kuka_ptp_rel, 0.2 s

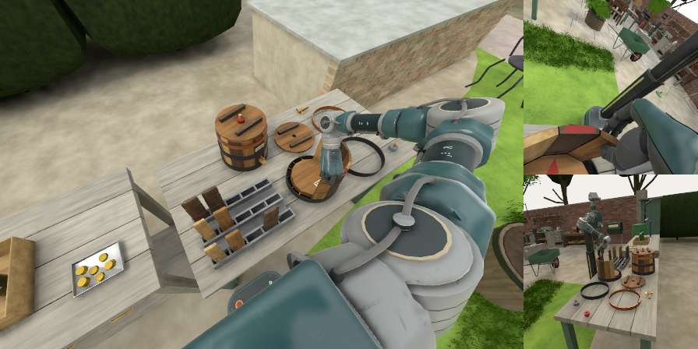R joints 60 78 -95 81 -73 88 27, 298 -466 200, -2 -1 -100, -88 47 1, 12, tips 15 31 125, 24 57 126, 6 58 126, -10 43 56, -22 41 51. Torso joints 898. Base. Head -31 58. Camera 111 -43 835, 45 -27 -85, -52 -85 0

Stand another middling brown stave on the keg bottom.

PTP_REL {A1 0.28, A2 0.20, A3 0.20, A4 0.31, A5 -0.04, A6 0.42, A7 0.24}
GRIP(13.9)
SET_thumb({thumb_x -0.1, thumb_y -2.0, thumb_z 0.1})
SET_index({index_x 0.0, index_y 2.1, index_z 0.2})
SET_middle({middle_x 0.1, middle_y 2.2, middle_z 0.4})
